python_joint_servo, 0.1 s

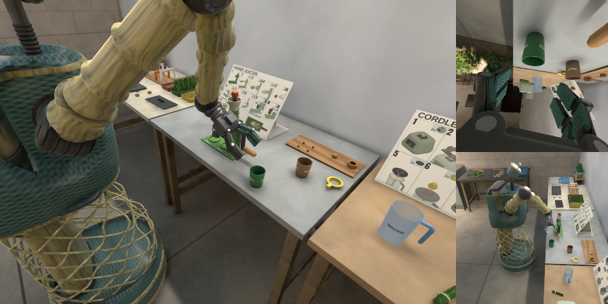R joints 146 34 22 137 -106 -92 -15, 567 -396 143, 26 -81 -53, 96 21 16, 84. Torso joints 505. Base. Camera 116 -908 586, 48 67 -56, 83 -56 3
arm.servo_j([2.541, 0.585, 0.375, 2.391, -1.843, -1.602, -0.262])
arm.gripper.move(0.084)
torso.move(0.505)
base.move(0.000, 0.000, 0.000)

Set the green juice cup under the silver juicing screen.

arm.servo_j([2.473, 0.541, 0.324, 2.386, -1.919, -1.609, -0.331])
